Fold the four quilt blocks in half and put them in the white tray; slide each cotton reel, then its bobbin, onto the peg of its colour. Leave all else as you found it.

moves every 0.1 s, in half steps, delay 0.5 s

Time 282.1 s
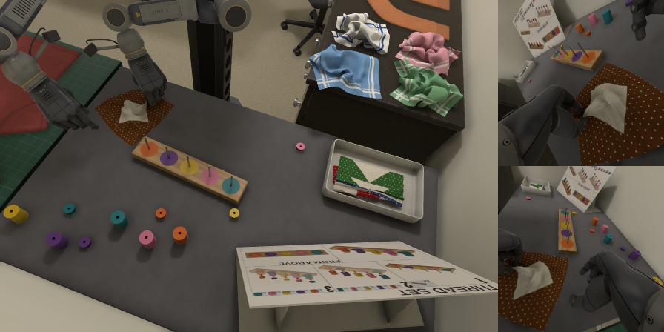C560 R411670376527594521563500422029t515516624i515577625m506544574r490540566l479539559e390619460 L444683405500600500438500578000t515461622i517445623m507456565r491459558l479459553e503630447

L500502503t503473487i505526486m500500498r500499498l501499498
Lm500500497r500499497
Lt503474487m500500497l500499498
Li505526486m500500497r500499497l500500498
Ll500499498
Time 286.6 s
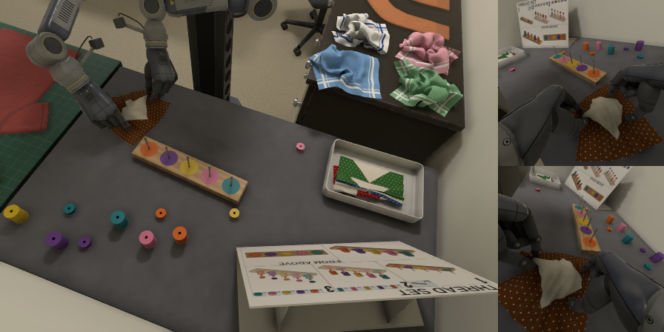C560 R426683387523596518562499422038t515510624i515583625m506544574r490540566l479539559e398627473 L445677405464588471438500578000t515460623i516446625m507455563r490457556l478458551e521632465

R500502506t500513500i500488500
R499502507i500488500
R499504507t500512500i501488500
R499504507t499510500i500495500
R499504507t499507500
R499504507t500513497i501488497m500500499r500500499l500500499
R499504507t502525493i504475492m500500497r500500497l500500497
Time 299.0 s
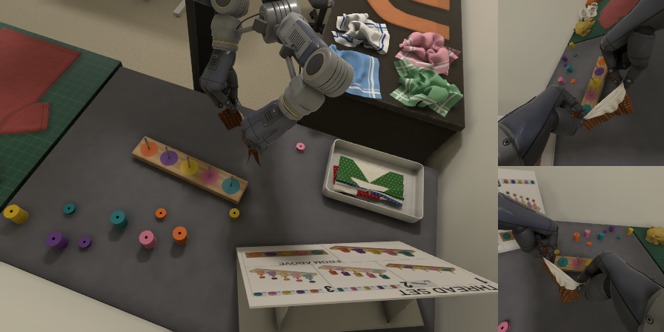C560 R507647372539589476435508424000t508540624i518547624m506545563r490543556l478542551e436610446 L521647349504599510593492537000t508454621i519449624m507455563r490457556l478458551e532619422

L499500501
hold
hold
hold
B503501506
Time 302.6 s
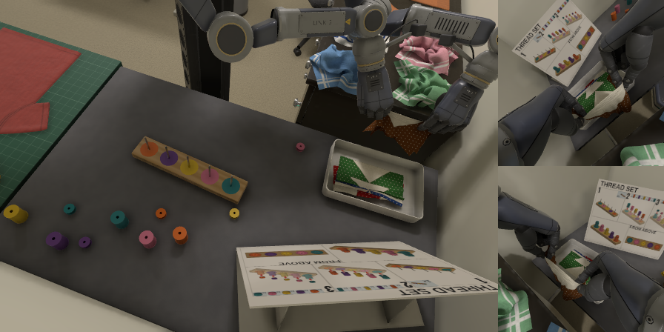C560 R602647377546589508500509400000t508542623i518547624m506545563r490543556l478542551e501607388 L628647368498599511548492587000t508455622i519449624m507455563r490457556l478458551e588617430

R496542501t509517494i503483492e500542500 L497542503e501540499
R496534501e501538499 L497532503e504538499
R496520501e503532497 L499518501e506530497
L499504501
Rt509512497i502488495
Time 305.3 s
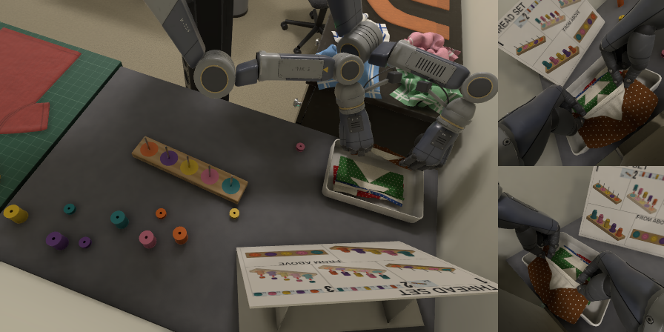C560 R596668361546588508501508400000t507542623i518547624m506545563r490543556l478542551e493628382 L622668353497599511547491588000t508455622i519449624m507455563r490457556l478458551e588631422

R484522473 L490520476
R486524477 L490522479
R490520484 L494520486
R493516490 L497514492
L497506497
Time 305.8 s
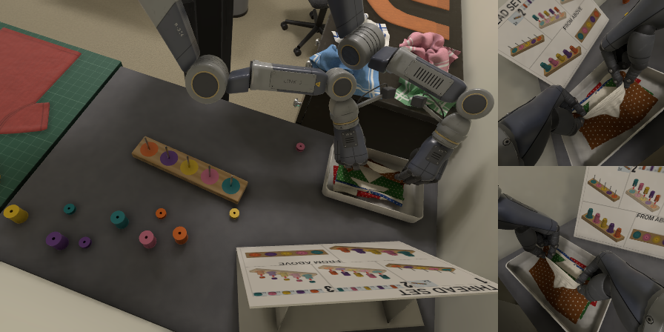C560 R593672352547588508501509400000t507542623i518547624m506545563r490543556l478542551e489630380 L619671344497599511547491588000t508455622i519449624m507455563r490457556l478458551e587629418

R494502500
hold
hold
Rt509516494 L500500500
R496500499t509509497i501492496m500499502r500499502l500499501 Lt507497499i499507497m500500503r500501502l501501501
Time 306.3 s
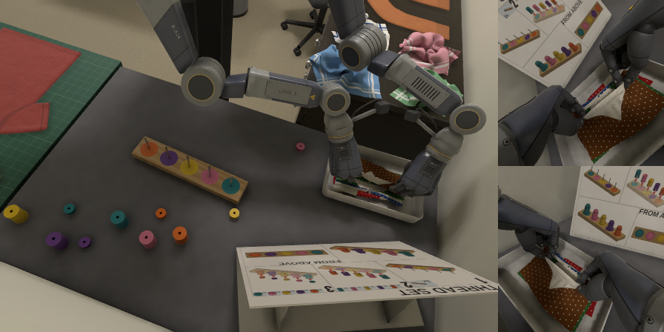C560 R591677347547588508501509400000t507542623i518547624m506545563r490543556l478542551e488631379 L617677339497599511547491588000t508455622i519449624m507455563r490457556l478458551e587628415

R494502497t508495500i498510501m500499506r500499504l500499503 L499500499t507509502i498494500m499501506r500504504l500501503
R494500497t508486501i497520502m500498508r500497507l501498507 L499500499t507517503i497485501m499501510r500502508l501502504
R493500496t508484501i497521501m500499508r500498507l501498506 L497498497t508518503i497483501m500501508r500501507l501502507
R496498496i498514500m500499504r500499505 L494498497m500500505
R497498497t500495500i499505499m500500502r500500502l500499502 L494498497t500505500i499496500m500500502r500500502
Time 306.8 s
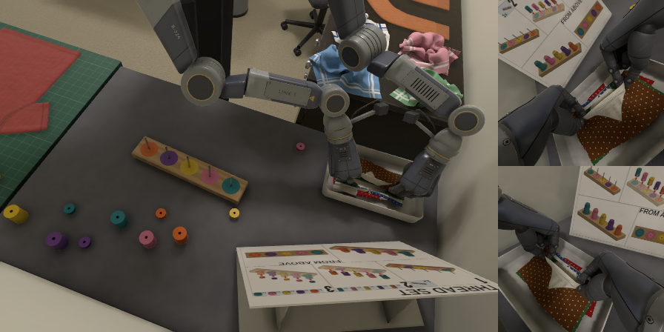C560 R591678347547588508501509400000t507542623i518547624m506545563r490543556l478542551e487631379 L617678338497599511547492588000t508455622i519449624m507455563r490457557l478458551e587628414

R497496497i500501500m500501502r500500502 L496498499t500501500r500500501l500500501
R497496497i500499500l500500501 L496496499
R497496497t500501500
R496494499 L496492499t500499500
R496490499 L497488500
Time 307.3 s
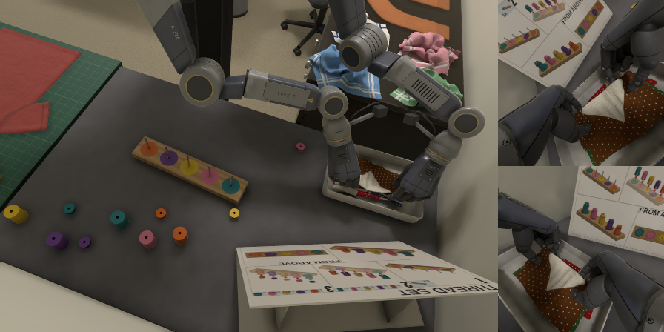C560 R590678346547588508501509400014t515526624i515568625m507543572r490540565l479539558e487631379 L617678337498599511547492588015t515474625i515433625m506457574r490460565l479461559e587627414

R497484500 L497484500
R499478501 L499480501
R499472504 L499472504
R497468506 L499468507
R499466507 L499466507
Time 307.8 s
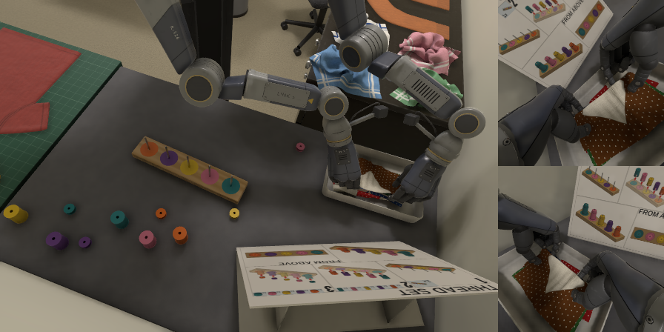C560 R590677345547588508501509400014t515526624i515568625m507544574r490540566l478539559e487631378 L616677336498599511547492588015t515474625i515433625m506457574r490460566l479461559e587627413

R500470506e504492490 L499468507
R499480504e504492490 L499480504
hold
hold
hold
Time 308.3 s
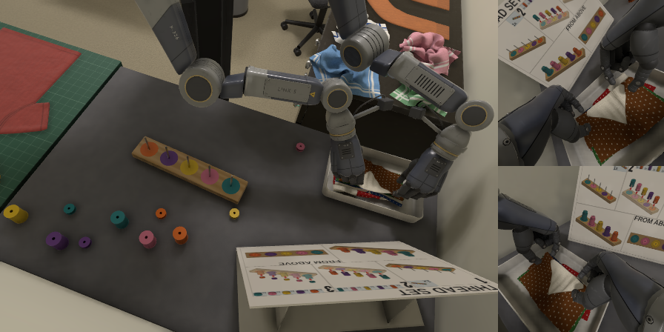C560 R590671345547588508501509400014t515526624i515568625m507544574r490540566l478539559e487631378 L617671337498599511547492588014t515474625i515433625m506457574r490460566l479461559e587627413

hold
hold
R496498501 L496496501
R494498500
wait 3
R499494501 L497494500
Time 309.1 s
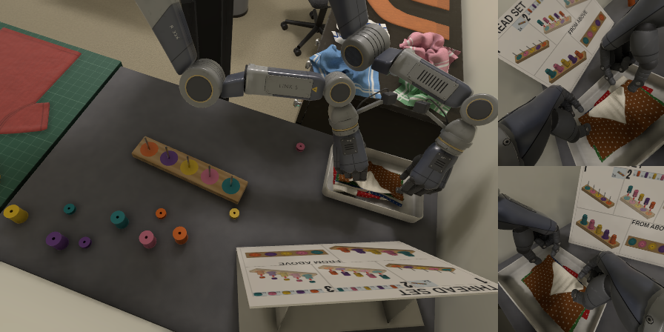C560 R590668346547588508501509400014t515526624i515568625m507544574r490540566l478539559e487630376 L617668338498599511547492588014t515474625i515433625m506457574r490460566l479461559e588626413

R499480501e503480500 L497480500e504478499
R499464501e503464500 L496464501e503462500
R496450501e501456499 L497450503e501454499
R496448501e501456499 L497448503e501454496
R497452500e501456499 L497450500e501454496
R499456501e501456499 L497456500e503456497
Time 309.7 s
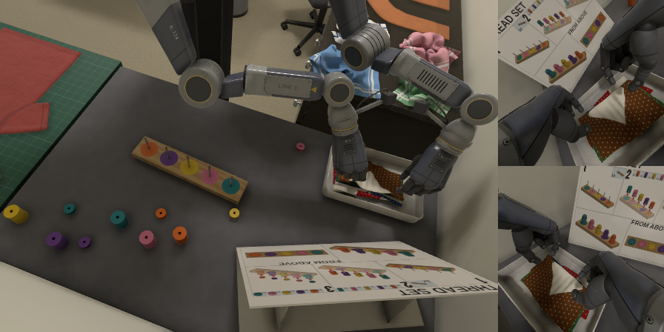C560 R590667346547588508501509400014t515526624i515568625m507544574r490540566l478539559e487630376 L617667337498599511547492588014t515474625i515433625m506457574r490460566l479461559e588626413

R499462501e501458499 L497462503e501458499
R497474500e501462501 L497474503e499460499
hold
hold
hold
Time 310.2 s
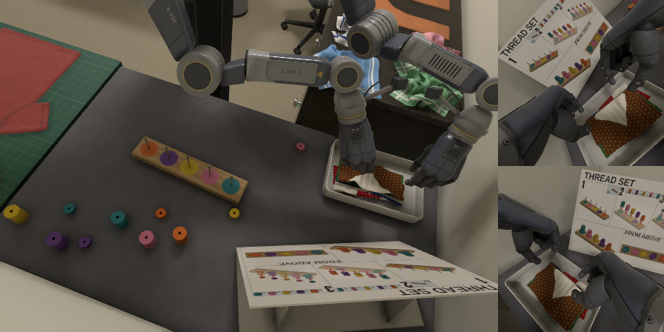C560 R590654346547588508501509400014t515526624i515568625m507544574r490540566l478539559e487617376 L616654337498599511547492588014t515474625i515433625m506457574r490460566l479461559e588613413

R499496501
hold
B500500498
B498500489
B496500475
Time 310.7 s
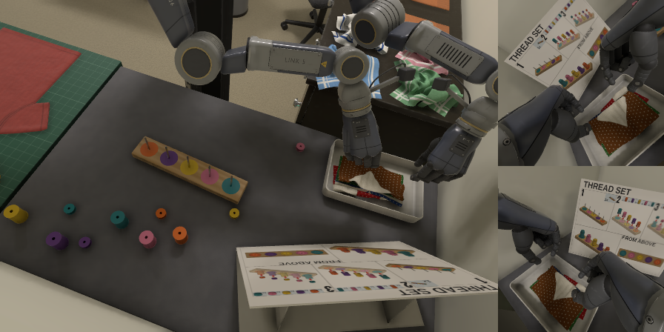C560 R590650346547588508501509400014t515526624i515568625m507544574r490540566l478539559e487612377 L616650338498599511547492588014t515474625i515433625m506457574r490460566l479461559e588609414

B493499460
B492499447
B490499437
B489500431
B488500428
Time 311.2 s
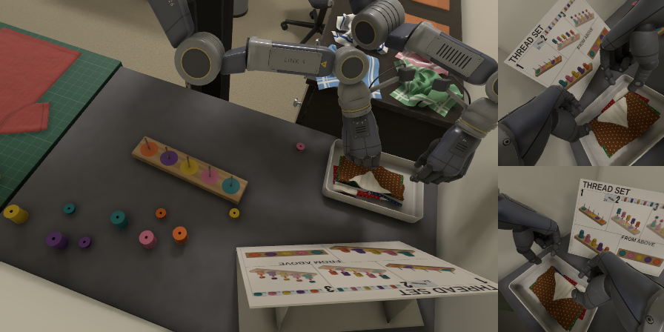C560 R588650344547588507499509400014t515526624i515568625m507544574r490540566l478539559e484612377 L614650335498599511549492587014t515474625i515433625m506457574r490460566l479461559e586609411

B489500428
B489499432
B490499439
B492499448
B494500459
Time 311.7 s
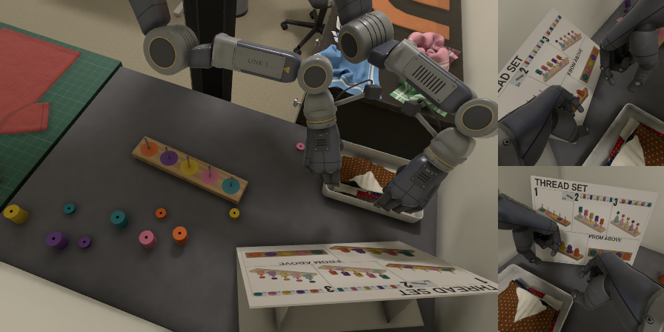C560 R564650331548588498480509403014t515526624i515568625m507544574r490540566l478539559e470612383 L587650317500599511565491575014t515474625i515433625m506457574r490460566l479461559e576609398

B496500473
B498500489
hold
hold
R497498503
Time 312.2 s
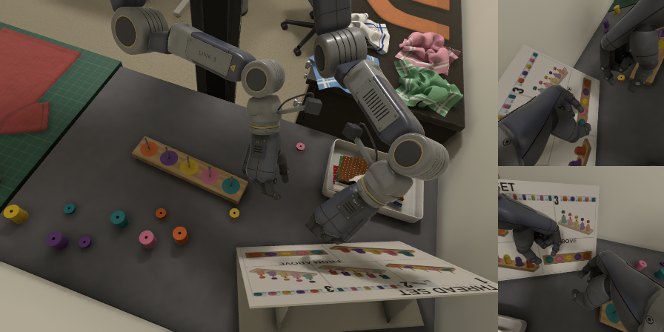C560 R531650322546588486457509410014t515526624i515568625m507544574r490540566l478539559e453612395 L551650303503599511581491557014t515474625i515433625m506457574r490460566l479461559e559609384

hold
hold
hold
hold
hold
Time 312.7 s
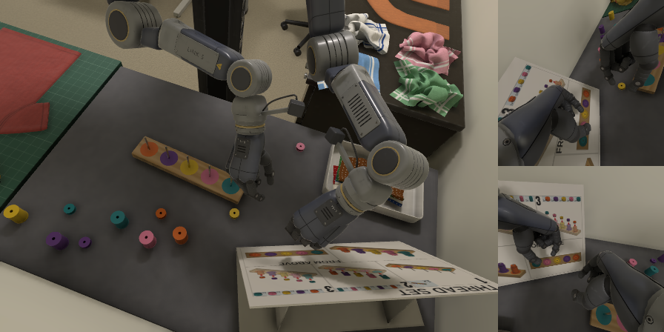C560 R525650321546588484453509412014t515526624i515568625m507544574r490540566l478539559e450612398 L544650301503599511584492553014t515474625i515433625m506457574r490460566l479461559e556609382

Rt500499501i500501501
Rt500492502i500510502m499501507
Rt500479502i503521502m498511531
Rt500469500i506530500m497534547
Rt500470497i506525498m500553540
Ri506516497m502549520
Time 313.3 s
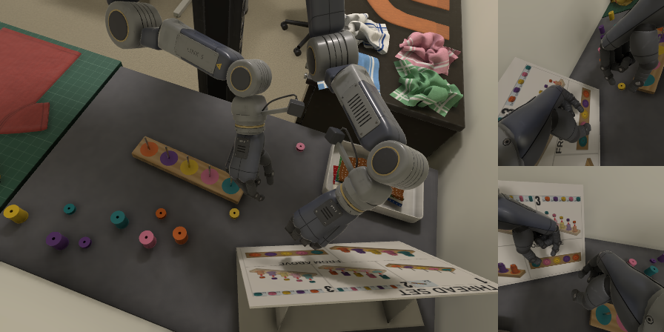C560 R525650321545588484452509412014t515526624i515568625m507544574r490540566l478539559e450612398 L544650301503599511584492553014t515474625i515433625m506457574r490460566l479461559e556609382

Ri504507498m502529503
Rm501514500
hold
hold
hold
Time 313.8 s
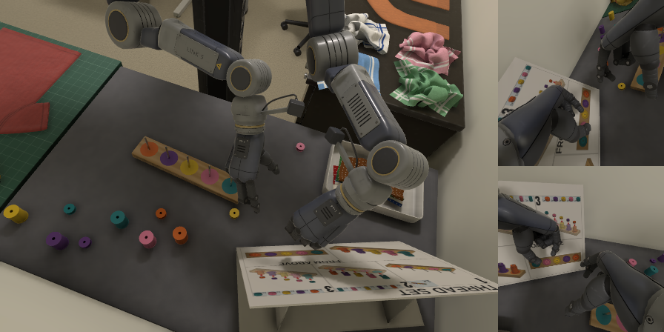C560 R525650321546588484452509412085t515493625i521601626m504585625r490540566l478539559e450612398 L544650301503599511584492553014t515474625i515433625m506457574r490460566l479461559e556609382

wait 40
R496498501t500502501i499500500m500499500
R483498497500498503500t500514501i500492500m500491499
R466498492500494508500t500516501i500489500m500488499
R449500486501490513500t500512501i500489500m500489500
R438500481503488517500i500490499m500487500
R433502479503488517500i500489500m500487501
